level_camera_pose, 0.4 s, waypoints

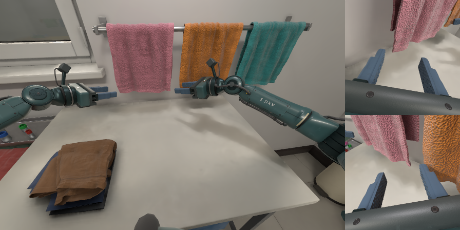R 38 255 531, -82 27 50, 52 -1 85, 55. L -254 253 491, 63 28 73, 75 1 -66, 57. Base. Camera 1188, 0 60 80, 100 0 0
R509564383418527550552499585055 L437563373563528573575501434057 B500500500

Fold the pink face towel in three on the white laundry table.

R504566386 L440565377562528573576501435057
